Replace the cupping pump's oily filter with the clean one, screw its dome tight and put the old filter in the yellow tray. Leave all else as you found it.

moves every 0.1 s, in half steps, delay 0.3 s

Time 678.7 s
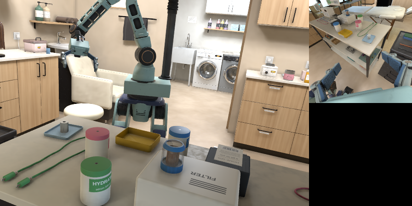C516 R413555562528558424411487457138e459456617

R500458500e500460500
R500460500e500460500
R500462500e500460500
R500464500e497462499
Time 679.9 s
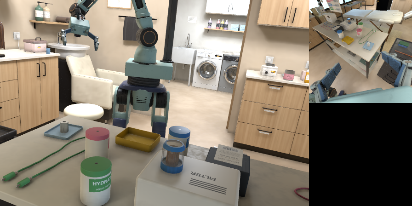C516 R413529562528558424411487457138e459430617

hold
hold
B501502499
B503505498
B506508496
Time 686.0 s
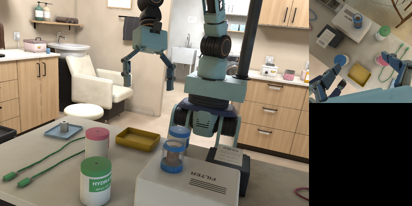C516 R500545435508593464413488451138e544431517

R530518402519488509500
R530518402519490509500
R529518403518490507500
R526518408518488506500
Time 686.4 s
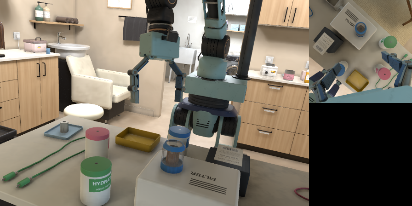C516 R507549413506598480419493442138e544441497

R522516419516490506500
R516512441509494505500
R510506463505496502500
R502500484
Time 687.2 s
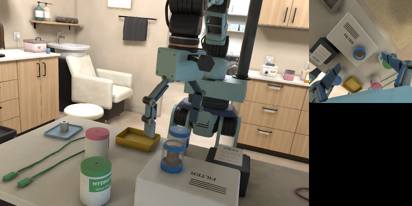C516 R515554386500600501426501433138e546473467

hold
R504510498500498500460
R507526495500498500460
R508544494500498500460
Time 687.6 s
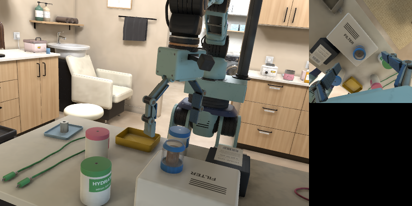C516 R515554386500600500426500433138e546472467

R507556497500498500460
R504554500500500500460
R500536500498500501460
R498518501498500501472
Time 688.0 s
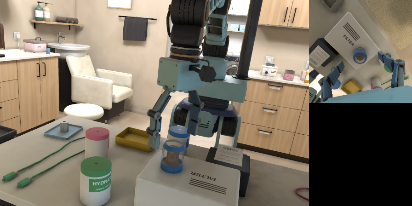C516 R516561385500600500427500432113e546474466

R500506500
hold
hold
R500500500500500500460
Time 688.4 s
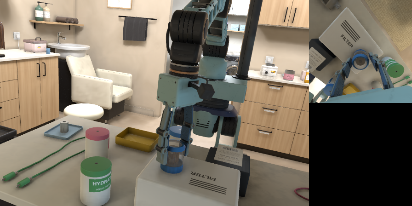C516 R516568385500600500427500432064e547476465

R500500500500500500460
R500500500500500500460
R500500500500500500490
R500500500500500500490
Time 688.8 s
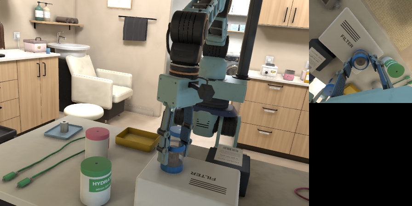C516 R517568385500600500427500432054e547476465

R500500500500500500490
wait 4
R500500500500456500500
R500500500500412500500
R500500500502394499500
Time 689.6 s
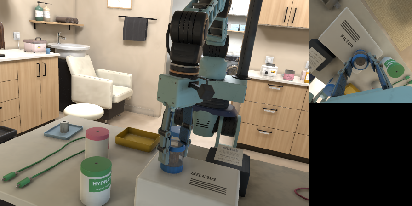C516 R517568385500600500427500432052e547476465

R500500500502394499500e477504508
R500500500502396499500
R500498500502396499500
R500498500502394499500
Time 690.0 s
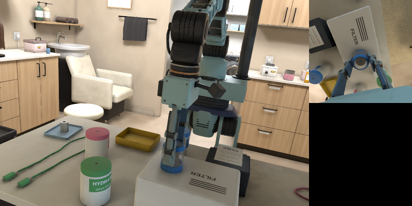C516 R517568385500600500472500404052e545476466

R500498500502394499500
R501498497502396499500
R501498497502396499500
R501498497500396500500
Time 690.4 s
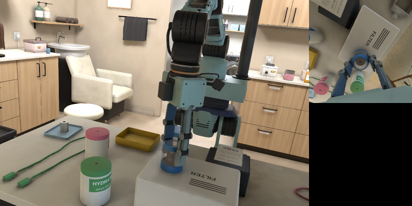C516 R516568386500600499549500413052e540475468

R501498497500394500500
R501498497500394500500
R503498497500394500500
R503498497499396498500
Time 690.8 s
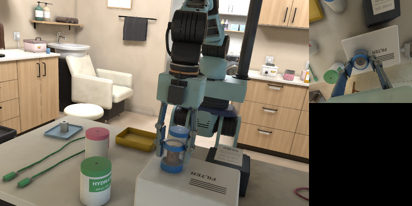C516 R516568386500600500597500474052e537477468

R503498497499396498500
R503498497499394498500
R504498498499396498500e479508507
R504498498499396498500
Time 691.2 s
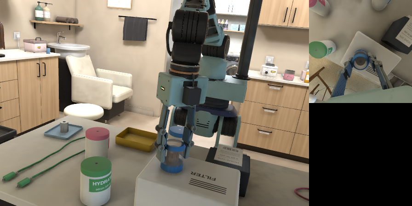C516 R516568386500600500586500551052e534478469

R504498498501396497500
R504498498501396497500
R504498498501402497500
R504498498502438499500
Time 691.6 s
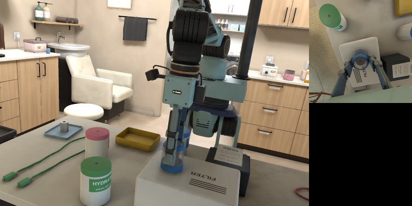C516 R516568386499600500523500597052e530479471

hold
hold
R504498498500500500500
hold
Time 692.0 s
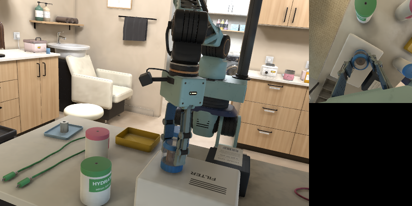C516 R516568386500600500459500591052e528481471

hold
R504498498500502500510
hold
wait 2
R500500500502508499500
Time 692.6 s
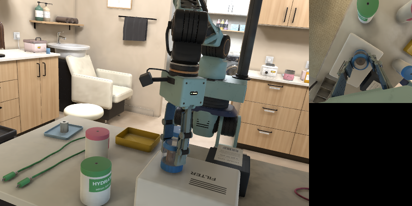C516 R516568386500600500457500590053e528481471

R500500500502544499500
R500502500500584500500
R500500500498602501500
R500500500500604500500
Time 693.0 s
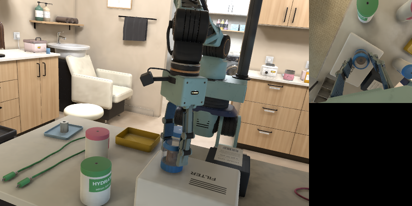C516 R516567385500600500460500592063e528481471

R500500500500604500500
R500500500501606502500e509496496
R499500503501604502500
R501502502500606500500
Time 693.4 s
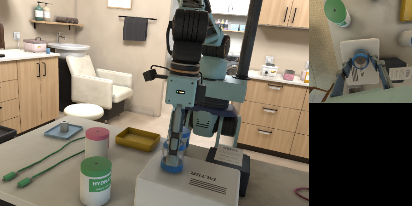C516 R516567385500600500528500596063e531479470

R500500500500606500500
R500500500500604500500
R500500500500604500500
R500500500500604500500
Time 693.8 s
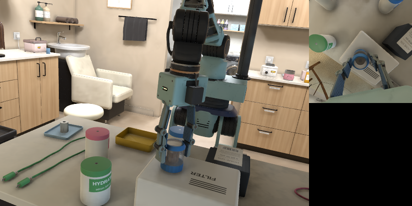C516 R516567385500600500589500546063e533478470

R500500500500604500500
R500500500500604500500
R498500501500604500500
R500500500500604500500
